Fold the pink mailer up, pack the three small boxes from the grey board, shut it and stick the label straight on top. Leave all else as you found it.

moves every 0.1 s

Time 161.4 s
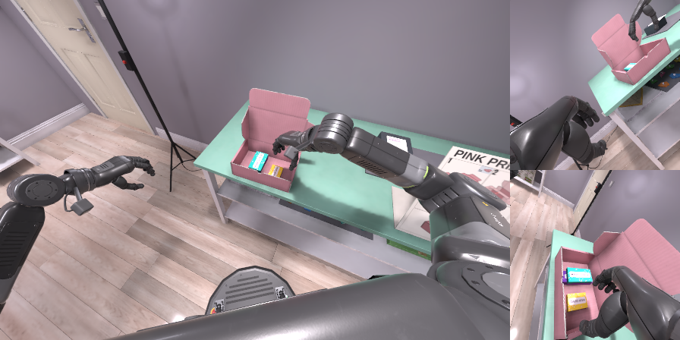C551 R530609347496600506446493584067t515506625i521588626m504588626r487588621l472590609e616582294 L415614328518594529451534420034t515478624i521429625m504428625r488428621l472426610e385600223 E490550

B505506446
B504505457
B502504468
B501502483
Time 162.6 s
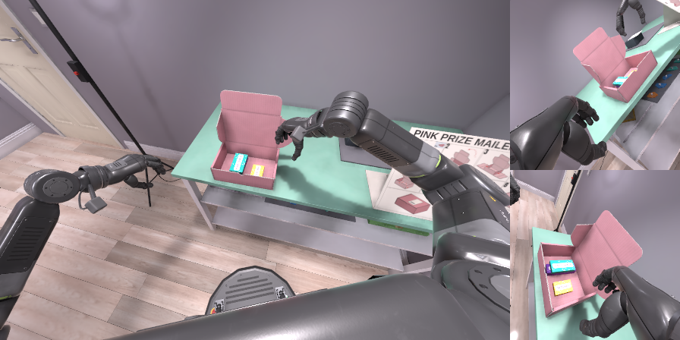C551 R532595348490599504449491586064t515507625i521586626m504587626r487587621l473586610e617577296 L425614329518594528445534423040t515481624i521425625m504425625r488425621l472422610e387601227 E490550

R520482512492509525500t500503500i500499500l500500499 L537499504500506502500t500505501i500496500m500496500r500496500l500496500
R521489512492509526500t500511500i500494500m500496500r500496500l500499499 L538498504500506502500t500502501l500498500
R520495513493509526500t500503500i500496500l499501499 L537498504501507502500t500504500i500495500m500495500r500495500l500496500
R519498513493510525500t500507500i500496500m500497500r500496500l499500498 L536499505501507502500t500502500i500498500m500498500r500498500l500498500
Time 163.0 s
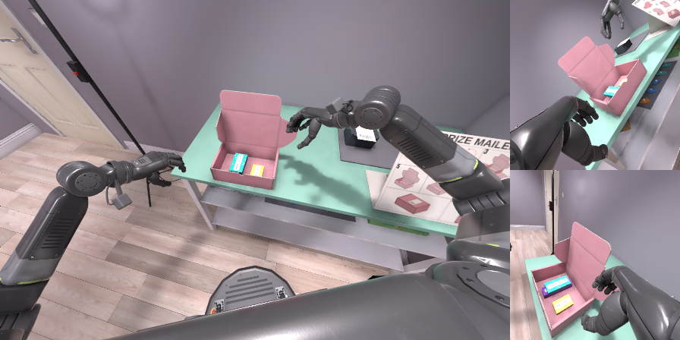C551 R537590353459591497463486592055t515514625i521583626m504584626r487584621l474582611e626576284 L439614331518595527438532428048t515485625i521422625m504422625r488421621l472419610e390605236 E490550

R518500512493510525500t500499500m500498500r500498500l499506498 L536500505501506502500t500505500i500495500m500495500r500495500l500495500
R518502512492509526500t500504500i500498500r500496500l499500498 L536499505501506502500t500502500i500498500m500498500r500498500l500498500
R518504511492509525500t500511498i500493499m500496499l500498499 L535499504500507502500t501505500i500495500m500495500r500495500l501498500
R518505511493510525500t500502500i500496500m500495500r500496500 L536499504500507502500t501502500i500498500m500498500r500498500l500499500
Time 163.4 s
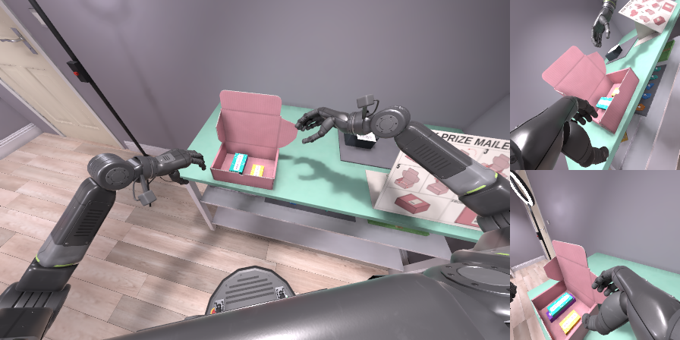C551 R545589359425566496483487598046t515519624i521579625m504581625r487579621l472583609e631576275 L456614334517595526429530436057t515489624i521417625m504417625r488416621l472415610e396608246 E490550

R517507511493510525500t500504500i500497500m500497500l500496500 L536499504500507502500t500506500i500494500m500494500r500494500l501497500e521507524
R516511511493509525500t500497500i500499500 L535499505501506502500t500502500i500498500m500498500r500498500l500497500
R515519511493509524500t499500500r500498500l500497500 L535499505501506502500t500506500i500494500m500494500r500494500l500495499
R514529509493508522500t500498500m500497500l500498500 L535499504501507502500t500503500i500498500m500498500r500498500
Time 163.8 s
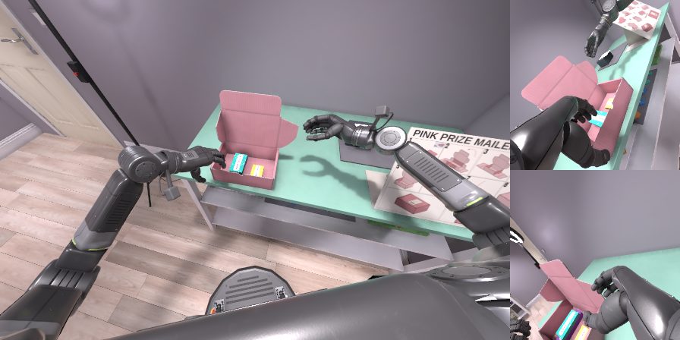C551 R550592363408539501499494600042t515520624i521576625m504578625r487577621l472579609e629585268 L469614336516595525423528442065t515493625i521413625m504413625r487412621l473411609e404610256 E490550

R508539506496505514500t500499500e479543488 L535499504501507502500t500506500i500494500m500494500r500494500l500494498
R503543505499502506500e478536494 L535499504501506502500t500503500i500498500m500498500r500498500l500497499
R501528517 L535499504500506502500t500506500i500495500m500495500r500495500l500496498
R502509532500500500500 L535499504500507502500t500503500i500497500r500497500
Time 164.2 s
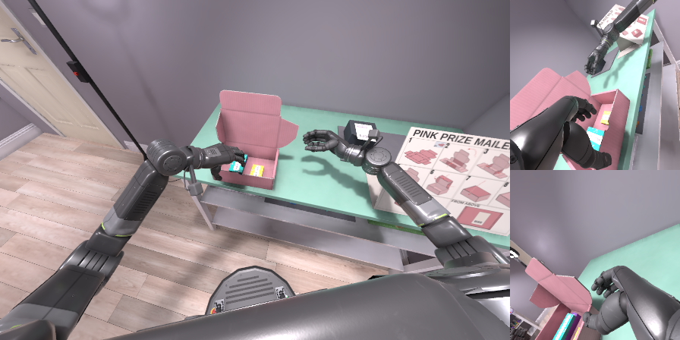C551 R554608368403522506506499600041t515519624i521575625m504575625r487576621l472578609e620600266 L486614338515596524417525451077t515499625i521407626m504407625r487407621l473406607e413610265 E490550

R503498542 L536499505501507502500t500505500i500494500m500494500r500494500l499495498
R502498541 L535500505501506502500i500497500m501497500r500497500l499495498
R492500534 L535503505501506502500t500504500i500496500m501496500r500496500l499494497
R481503524 L534507505500505501500t500503500m500497500e520495516
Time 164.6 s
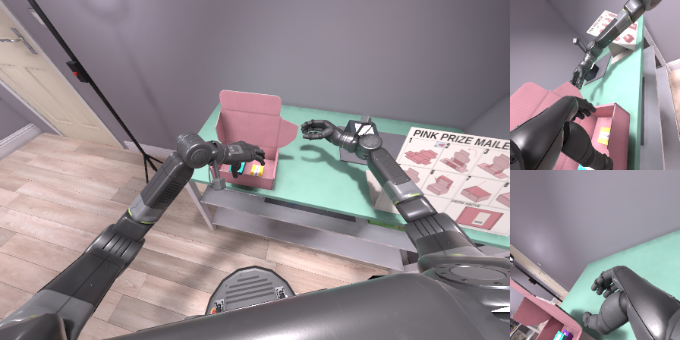C552 R554609385403522505505499600041t515519624i521575625m504575625r487576621l472578609e611602281 L502615340514596523411523459088t515505625i521402626m504402625r487402621l472402606e423609273 E490550

R472505513 L528513506500503500500r500498500l500498499e513494513
R471506505 L521517506e511498507
R480503501 L511512504501500500500
L504504500
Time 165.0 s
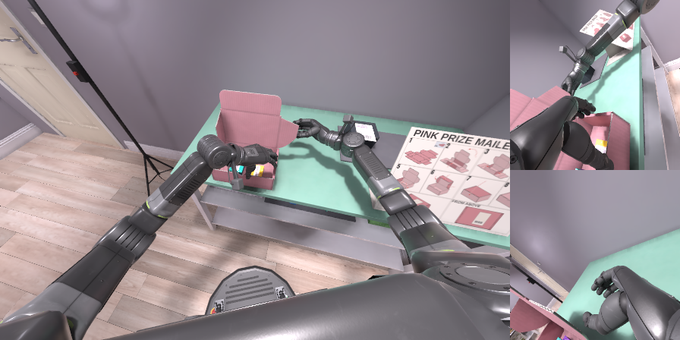C552 R544611389403522505505499600041t515519624i521575625m504575625r487576621l472578609e605603285 L511621343514596523410522462092t515507625i521400626m504400625r487400621l472400605e428607277 E490550

hold
R500499498 L499499499
hold
hold
hold
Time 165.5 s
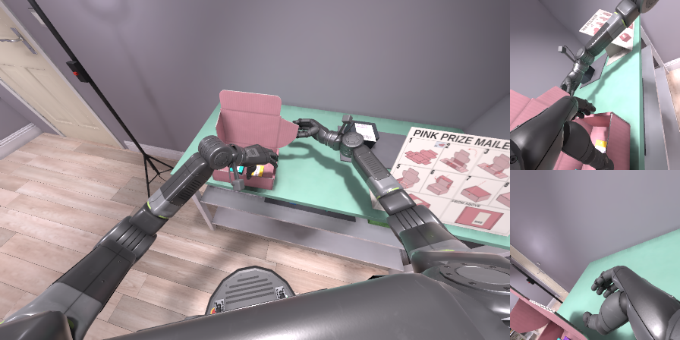C552 R544611389403522506506499600041t515519624i521575625m504575625r487576621l472578609e605603285 L511621343514596523410522462092t515507625i521400626m504400625r487400621l472400605e428608277 E490550

R499498498 L498498499
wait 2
R499498499
L499499499
hold
L499504500
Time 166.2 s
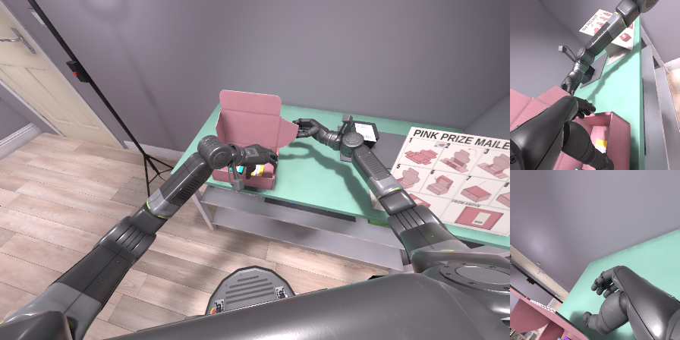C552 R543611388403522506506499600041t515519624i521575625m504575625r487576621l472578609e605603285 L511621343514596523410522462092t515507625i521400626m504400625r487400621l472400605e428608277 E490550

R498498497501499500500 L500512503500499500500
L501517504
L501515502
R499498493501498500500 L500512501
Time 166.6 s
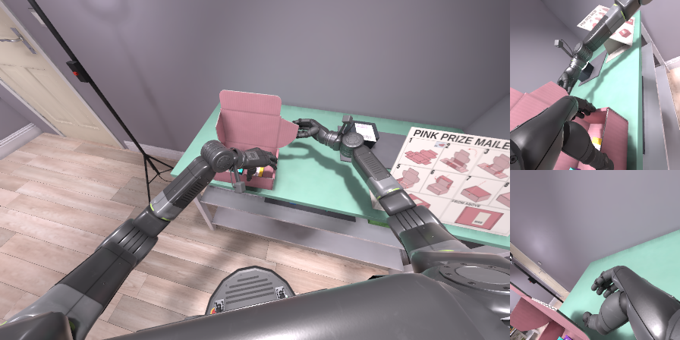C552 R543611388403522505505498600041t515519624i521575625m504575625r487576621l472578609e605604285 L511626345514596523411522461092t515507625i521399625m504400625r487400621l472400605e429609275 E490550

R498498482502497499500 L499513500
R495499475503496499500 L499514500
R491500474502495499500 Li500503501
R484500478501493500500 Li500507502
